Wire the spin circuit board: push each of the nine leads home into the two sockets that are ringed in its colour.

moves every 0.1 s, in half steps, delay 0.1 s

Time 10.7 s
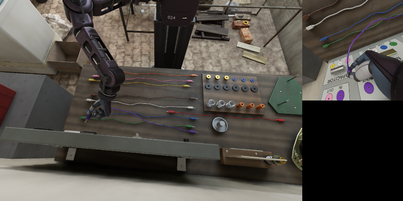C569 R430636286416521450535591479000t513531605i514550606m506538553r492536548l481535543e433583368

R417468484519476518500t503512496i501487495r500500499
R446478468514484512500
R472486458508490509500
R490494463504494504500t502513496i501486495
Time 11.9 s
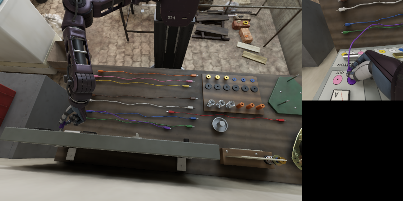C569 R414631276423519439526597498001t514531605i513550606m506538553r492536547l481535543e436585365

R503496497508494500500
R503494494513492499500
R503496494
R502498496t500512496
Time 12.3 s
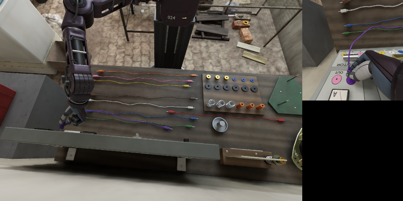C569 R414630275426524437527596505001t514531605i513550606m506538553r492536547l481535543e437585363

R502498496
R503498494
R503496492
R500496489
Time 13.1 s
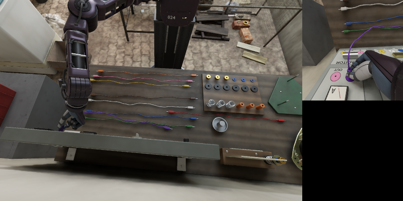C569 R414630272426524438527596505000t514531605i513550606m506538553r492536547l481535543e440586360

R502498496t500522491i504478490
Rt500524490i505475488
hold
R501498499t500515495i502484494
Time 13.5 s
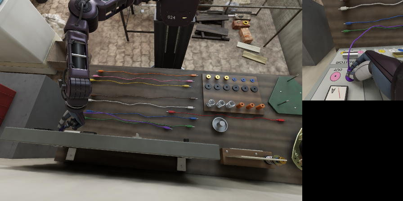C569 R414630272426524438527596505000t514531605i514549606m506538553r492536547l481535543e440586360

R501498501t500502499i500497499
R501500504t500498500i500502500
R501502510497500500500t500496500i500504500
R501502516493502501500
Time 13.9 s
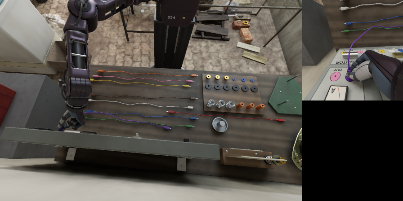C569 R414630272426524437527596505003t514529605i513551606m506538553r492536547l481535543e439586361

R502502526491506502500
R503504527490506501500t500498500m500499504r500499503l501498502
Rm500499503l500499503
Rt499499500i500499500m500499506r500498506l500498504
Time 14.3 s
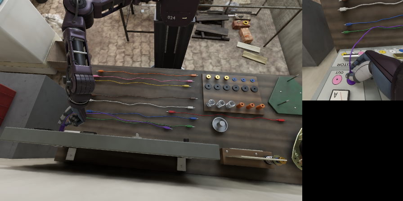C569 R414631276424519438526597498006t514526605i513554606m506537554r492535548l482534544e435585365

Rm500500504
Rr500500503l500500501
Rt499507500i500494500m500500504r500500503l501500503
R503496503
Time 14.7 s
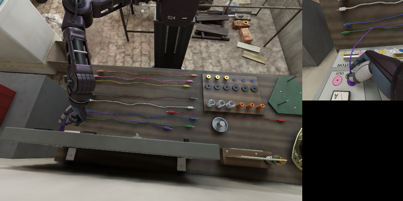C569 R414631276424519438526597498006t513526605i513553606m506537559r492534553l481533547e435585365

R503496500i501493500
Rt500507499i501493499
Rt501504499i501496499
R503498500t501507498i501493498m500500499r500500499l500500499
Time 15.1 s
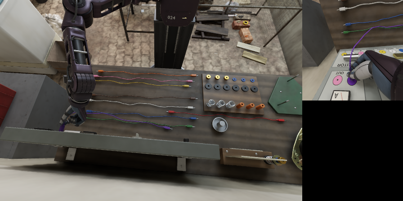C569 R414631276424519438526597498000t512532605i514547606m506537562r492534555l482533550e435585365

R503498497m500500497r500500498l500500498
R503496494i501493498
R503496489t500507498i501493498m500500497r500500498l500500498
R504498483t500508497i501492497m500500498r500500498l500500498
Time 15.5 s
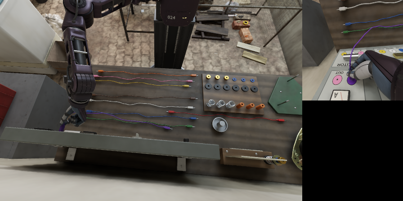C569 R414631275424519438526597498000t514533605i514547606m506537559r492534553l482533548e436585364

R504498480m500500498r500500498
R505496482499500501500m500500498r500500498l500501498
R505498482
R502500482
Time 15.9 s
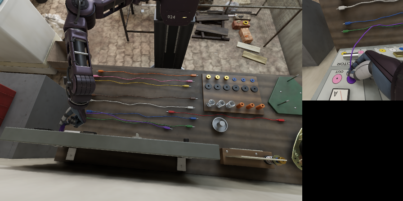C569 R414631274423519439526597498000t514533605i514546606m506537557r492534551l482534545e438586362

R501500483r500501499
R502498482
R503496486
hold
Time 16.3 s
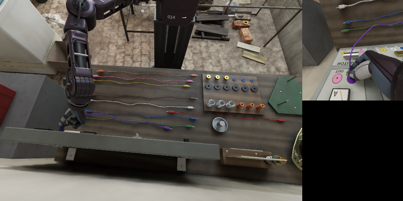C569 R414631274423519439526597498000t515533605i514546606m506537556r492535550l482534545e438586362

hold
R504498496e499492501
R503500503
R504500507
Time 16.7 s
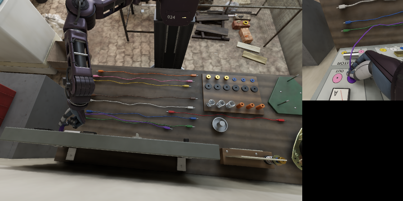C569 R414631274423519439526597498000t514533605i514546606m506537556r492535550l482534545e438585363

R505498509t499508498
Rt499504499i500497499m500500501r500500501l500500501
R507496507t499496500i499504500m500500504r500499503l500500502
R515494513t500491500i499509500m500500502r500499504l500499504
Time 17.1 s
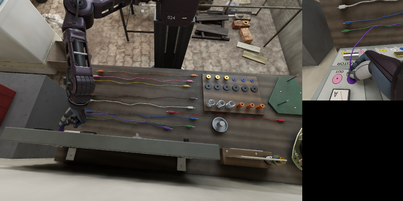C569 R414631275423519439526597498000t513532605i513547606m506537558r492535551l482534546e437585364

R527494521500502497500t500491499i499509499m500500502r499500503
R551496532500512489500i499507500m500500502r500500503l501499503
R573500539498524477500r500500502l500500501
R586508538497532470500t500499500
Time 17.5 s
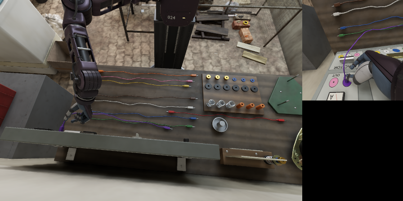C569 R424631281420525445534594495010t513523604i512556605m506536561r492534555l482533550e435582366

R588518534497538464500m499500502
R581522526497540462500e516500485
R571522522496540460500e515500486
R562518517496540460500
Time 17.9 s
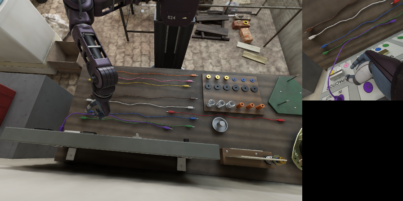C569 R441636287418547467554582480010t513523604i512556606m505536562r492534555l482533550e438582363

R555518515497542462500
R550516511497540462500
R548516508495540462500
R545516508495540462500
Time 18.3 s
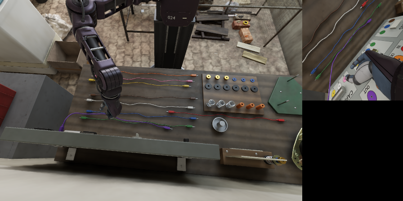C569 R452640290428569490566563459010t513523604i512556606m505536562r492534555l482533550e440585361

R542516508496540460500
R539514505497540462500
R541514503497540462500e496512501
R540516502495540462500e491512505
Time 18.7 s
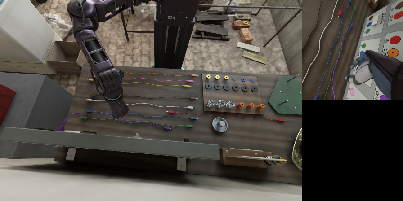C569 R461645291450586507566543438010t513523604i512556606m505536562r492534555l482533550e439588361

R538516500495538462500
R538516500496540460500
R538516500497540462500
R541518498496540463500
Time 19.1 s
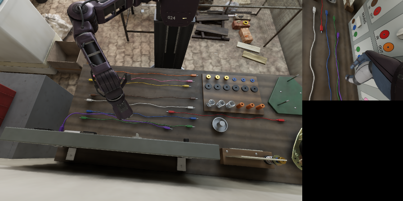C569 R470649291480597515554523419010t513523604i512556606m505536562r492534555l482533550e437592362

R543518496495540462500
R543520493495540462500
R543522493497540462500e494520505
R547524492497538462500e496518501
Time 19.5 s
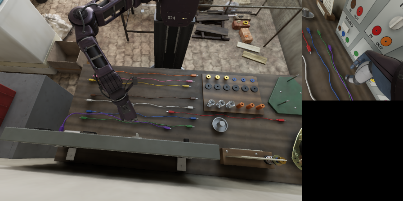C569 R480653290512598513532509406010t513523604i512556606m505536562r492534555l482533550e435597364

R551526488495540462500
R557530486495540462500
R564536484495540462500
R573546482496538463500
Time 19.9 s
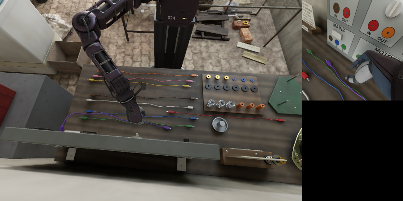C569 R493660286542591502504500400010t513523604i512556606m505536562r492534555l482533550e437603362

R573552482497536464500
R561554487498530472500
R543552491498522480500
R524540497498512489500
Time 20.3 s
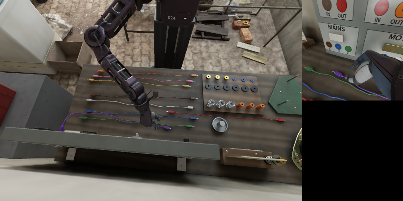C569 R506671282559580490483501401010t513523604i512556606m505536562r492534555l482533550e443617360

R513526499
R506510500
hold
R501500501
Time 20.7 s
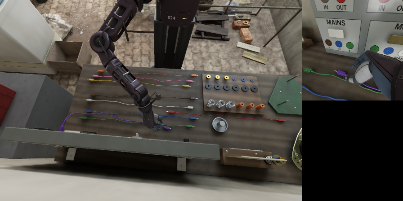C569 R507675282560579489481500402010t513523604i512556606m505536562r492534555l482533550e444621360

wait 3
R508504500
R517510498
R526516495500500503500
R530520494
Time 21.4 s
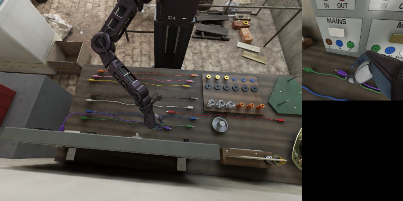C569 R509676281560579489481500402010t513523604i512556606m505536562r492534555l482533550e447623359

R523524498
R514522501t500505500i501494500
R506516500
R504510502i501494500
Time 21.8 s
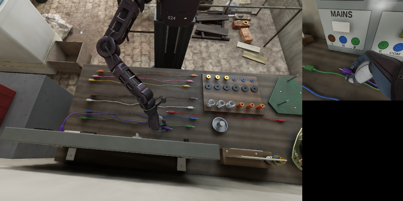C569 R513681281559580489481500402007t513525604i513554606m505536562r492534555l482533550e451626358

R501506501t499504500i500494500
Rt499504500i500494500
Rt499505500i501493500
Rt499504499i501494498
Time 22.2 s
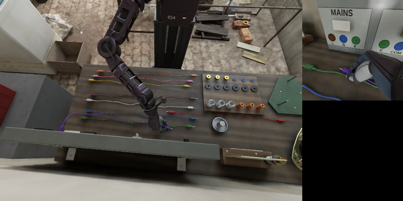C569 R513681281560579488481500402003t514527605i513549606m505536562r492534555l482533550e451626358

R501500501t500510497i502489496m500500498r500500499l501500499
R503490500t500513496i502487495m501500497r500500497l501500498
R503472500e492480497
R501456501t500509497i501490497m500500497l500500498e487468495
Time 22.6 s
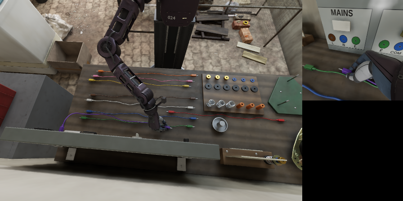C569 R513680281559580489481500402001t513528605i514547606m505537560r492534554l482533548e450625358

R500458503t500507498i501492498m500500497r500500498l500500498
R503468503r500500498
R501482501
Rr500501499
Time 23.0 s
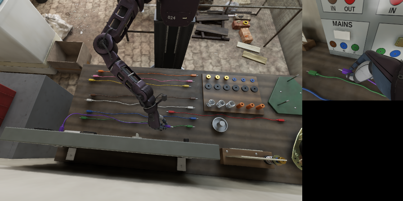C569 R513672281559580489481500402001t513528605i513548606m505537557r492534551l482533546e448620357

hold
hold
hold
R503486500500502500500
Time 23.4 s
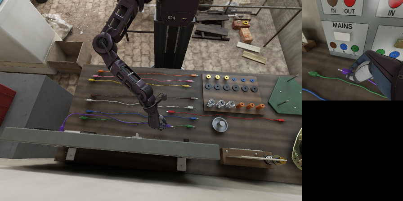C569 R513672281559580489481500402001t513528605i513547606m505537557r492535551l482533546e448620357

R499472501t501511497i502488496
R480454505503510494500t501514496i502486495m500501498r499501498l500501499
R456442508508518490500i502485495m500500498l500501498
R432440508510526488500m500500498
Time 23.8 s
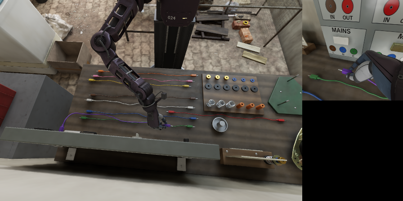C569 R510665281561578487476502403001t513528605i513547606m505537556r492535550l482534545e443616359

R419444509513534485500m500500498r500501498l500501498e450468535
R415454510518540481500e453472538
R420462511518542478500t502515495i503485494m500501498e460480536
R429468511516544479500t502514496i503486495r500500499e467486533
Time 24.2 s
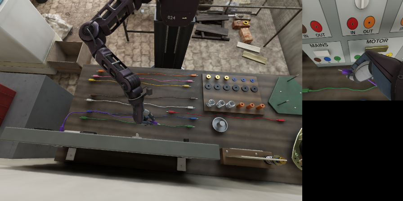C569 R493654282566572478453517414001t513528605i513547606m505537554r491536548l482535543e433611367

R433468510518546481500e473484527
R439470507519546480500e479484522
R442472507518544478500e482484519
R440472509518544478500
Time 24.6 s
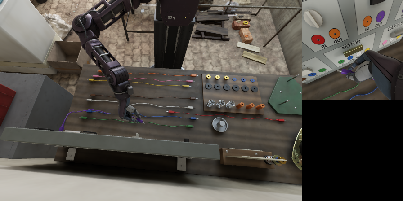C569 R478648284567565465431537437001t512528605i516547607m505538553r492536547l482535543e429608372

R440470509518544478500
R437470509519544480500t504514495
R432468508519544480500
R423462508518544481500
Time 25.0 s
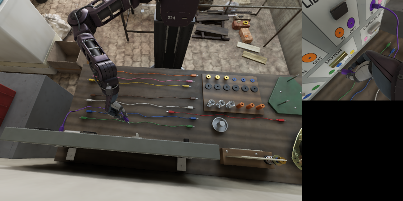C569 R464641285563560452423555468001t513528605i516547607m505538553r492536547l482535543e426604375

R416458503516544482500
R417460492515538484500
R423464478512528486500t504515495i500484493
R448474461508520490500t504517494i500482492e523482466
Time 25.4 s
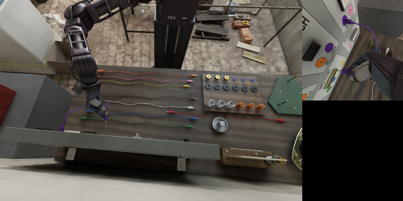C569 R446633284556559441426568498001t513528605i516547607m505538553r492536547l482535543e426601375

R471486453506514495500t505519493i502480491e532484458
R492494461t504522492i502478490
R500498476t504524490i503476488
R502498490t502522492i504479491
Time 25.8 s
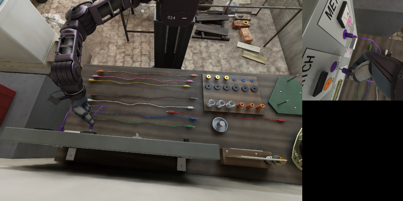C569 R440631275553559439429571506001t516529605i513547606m505538553r492536547l482535543e432599367

Rt500514495i503486494
Rt499513496i502487495
Ri502486495
Ri501485495
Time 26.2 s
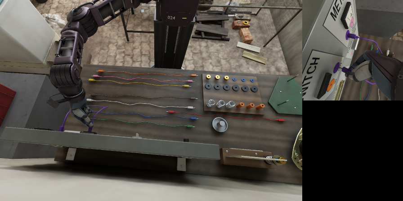C569 R439631274553559439429570506001t516529605i514548606m505538553r492536547l482535543e432599367

Rt499512496
hold
hold
hold
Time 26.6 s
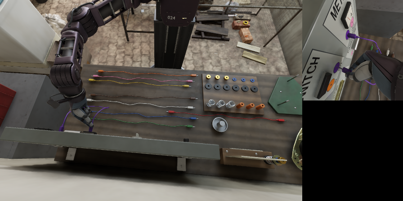C569 R439631274553559439429570506001t515528605i513547607m505538553r492536547l482535543e432599367

hold
hold
hold
Rt499513496
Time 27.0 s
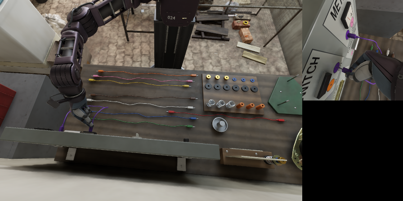C569 R439631274553559439429570506001t515528605i513547606m505538553r492536547l482535543e432599367

R501498501497498500500
R500496503490492501500
R499496501484488501500
R499498499
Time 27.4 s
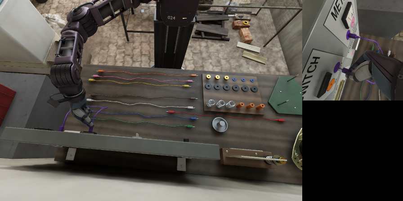C569 R439630274555556438429570500001t514528605i513547606m505538553r492536547l482535543e430600369

R500500497
R503498494
R503498494
R503496492
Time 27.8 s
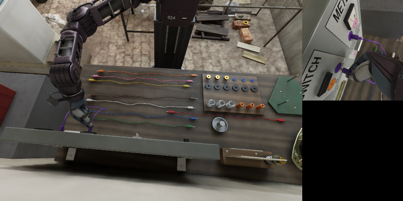C569 R439630273556554438429570497001t514528605i513547606m505538553r492536547l482535543e431600368

R503496489t499513496i503485494
R505496487i503484494
R503498489t499516495i503482493
Rt500519493i503480491
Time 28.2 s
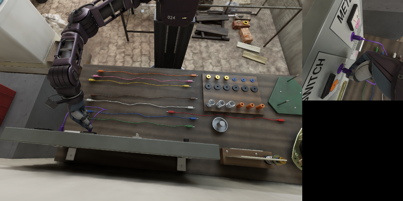C569 R439630271556554438429570497001t514528605i514547606m505538553r492536547l482535543e433600366

R504498496t501521492i502477490
Rt503523491i502475488
Rt504525489i504473486
Rt505525489
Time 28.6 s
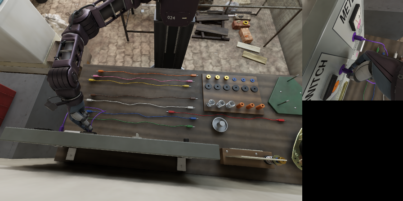C569 R439630270556554438429570497001t512529605i514547606m505538553r492536547l482535543e433600366

hold
hold
hold
hold
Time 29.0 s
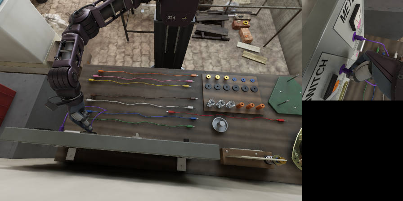C569 R439630270556554438429570497001t513529605i513547606m505538553r492536547l482535543e433600366

hold
hold
hold
hold
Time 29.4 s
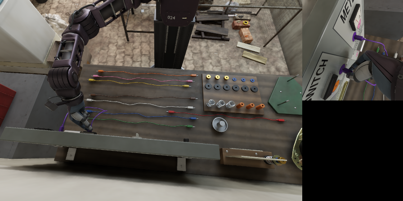C569 R439630270556554438429570497001t513529605i513547606m505538553r492536547l482535543e433600366

R503498503t503518493i504481492
R501500504t501506498i501494498
R502500509501502501500t500499500i500501500
R504500513504504499500t500497500i500503500
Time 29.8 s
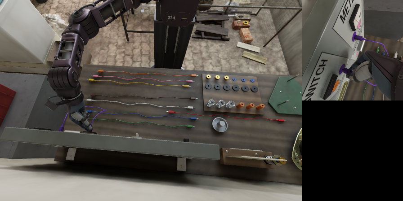C569 R439630270556554438429570497002t513528605i513548606m505538553r492536547l482535543e433600366

R506500519507506499500t500495500i500506500
R509500524510508499500t499495500i499507499m500500503r500499504l500500502
R508500517507508499500t500499500i499505499m500498506r500499503l500498504
R504500507t500502499i499501499m500499504r500498506l500499503
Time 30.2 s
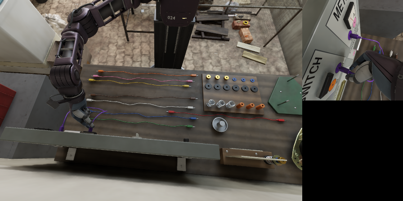C569 R440631274554557438429571505010t512523605i513554606m506538554r492535549l482535544e432599367

Ri500499500m500499505r500499504l501498504
Rt500502500m500500504r500499504l501499503
Rt500504500i501495500m500500505r500500503l501499503
Ri501494500l500500502
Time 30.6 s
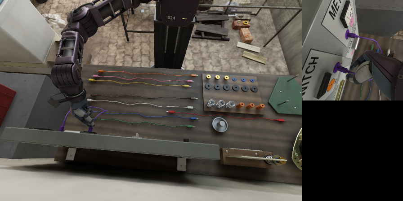C569 R440631274553558438430571506007t513525604i513554606m506536560r492534554l482533549e431599368

R504496502t500505500i501494500
Rt500504500i501494500
R503498500t500504500i501494500
Rt500504500i500494499
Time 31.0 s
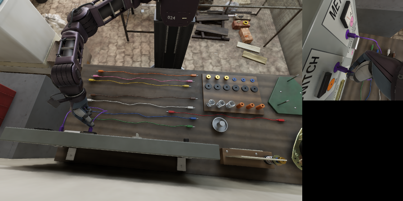C569 R440631274553558438430571506000t513530605i514547606m506536563r492534556l482533550e432599367

R503498500t500502500i500496499
R503498494t501508498i501491497m500500498r500500498l500500499
R502496490m500500497l501500498
R503496486r500500497
